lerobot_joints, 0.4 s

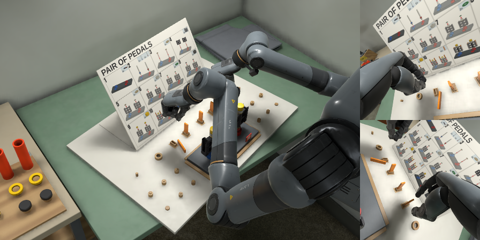R joints 13 29 -20 111 35 -72 0, 564 -164 116, 0 1 -100, 83 55 1, 14, tips 17 25 124, 25 67 125, 6 44 75, -13 40 67. L joints 26 13 -41 101 -6 -93 62, 576 49 143, 1 0 -100, -97 -26 -1, 0, tips 16 -41 123, 24 -51 124, 6 -44 73, -13 -41 65. Torso joints 719. Base. Camera -33 740 1045, 46 -54 -71, -75 -66 0
{"right_j1.pos": 13.2, "right_j2.pos": 29.3, "right_j3.pos": -20.2, "right_j4.pos": 110.9, "right_j5.pos": 35.0, "right_j6.pos": -72.4, "right_j7.pos": -0.4, "right_grip.pos": 14, "right_thumb_x.pos": 17.0, "right_thumb_y.pos": 25.2, "right_thumb_z.pos": 123.9, "right_index_x.pos": 25.3, "right_index_y.pos": 67.2, "right_index_z.pos": 125.1, "right_middle_x.pos": 5.6, "right_middle_y.pos": 43.8, "right_middle_z.pos": 74.8, "right_ring_x.pos": -13.1, "right_ring_y.pos": 40.2, "right_ring_z.pos": 66.9, "left_j1.pos": 26.2, "left_j2.pos": 12.9, "left_j3.pos": -40.8, "left_j4.pos": 100.9, "left_j5.pos": -5.9, "left_j6.pos": -92.6, "left_j7.pos": 61.7, "left_grip.pos": 0, "left_thumb_x.pos": 16.5, "left_thumb_y.pos": -41.2, "left_thumb_z.pos": 123.0, "left_index_x.pos": 23.8, "left_index_y.pos": -51.2, "left_index_z.pos": 124.5, "left_middle_x.pos": 5.6, "left_middle_y.pos": -44.0, "left_middle_z.pos": 72.9, "left_ring_x.pos": -13.2, "left_ring_y.pos": -40.7, "left_ring_z.pos": 64.8, "t1.pos": 718.6, "forward.pos": 0.0, "left.pos": 0.0, "turn_left.pos": 0.0}

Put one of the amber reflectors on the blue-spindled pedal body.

{"right_j1.pos": 13.2, "right_j2.pos": 29.4, "right_j3.pos": -20.2, "right_j4.pos": 110.9, "right_j5.pos": 35.0, "right_j6.pos": -72.4, "right_j7.pos": -0.5, "right_grip.pos": 14, "right_thumb_x.pos": 17.3, "right_thumb_y.pos": 25.7, "right_thumb_z.pos": 123.9, "right_index_x.pos": 25.8, "right_index_y.pos": 66.7, "right_index_z.pos": 125.2, "right_middle_x.pos": 5.6, "right_middle_y.pos": 43.8, "right_middle_z.pos": 75.5, "right_ring_x.pos": -13.1, "right_ring_y.pos": 40.2, "right_ring_z.pos": 67.0, "left_j1.pos": 22.6, "left_j2.pos": 19.2, "left_j3.pos": -42.6, "left_j4.pos": 106.2, "left_j5.pos": -2.5, "left_j6.pos": -82.3, "left_j7.pos": 51.7, "left_grip.pos": 6, "left_thumb_x.pos": 16.4, "left_thumb_y.pos": -30.4, "left_thumb_z.pos": 123.4, "left_index_x.pos": 24.9, "left_index_y.pos": -62.3, "left_index_z.pos": 124.8, "left_middle_x.pos": 5.6, "left_middle_y.pos": -44.0, "left_middle_z.pos": 74.8, "left_ring_x.pos": -13.2, "left_ring_y.pos": -40.7, "left_ring_z.pos": 65.5, "t1.pos": 718.6, "forward.pos": 0.0, "left.pos": 0.0, "turn_left.pos": 0.0}
